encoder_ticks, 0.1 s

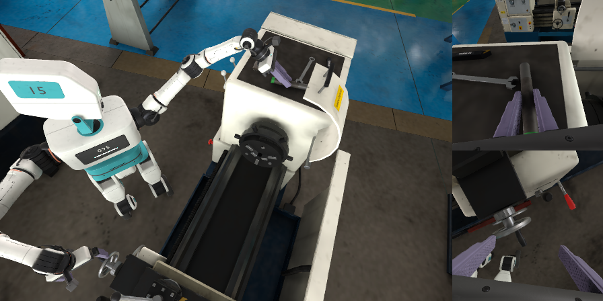R joints 106 41 -94 84 -78 98 -137, 516 -241 1042, 0 0 -100, 0 -100 0, 128. L joints 12 122 10 47 -84 76 4, 344 809 1384, 56 56 -62, 71 -71 0, 24. Torso joints 361. Camera 803 121 2081, -38 33 -87, 54 84 8
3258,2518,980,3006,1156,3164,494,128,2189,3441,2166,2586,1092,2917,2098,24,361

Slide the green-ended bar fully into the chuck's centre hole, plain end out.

3258,2521,980,3009,1156,3164,493,128,2204,3455,2165,2593,1094,2935,2102,0,361
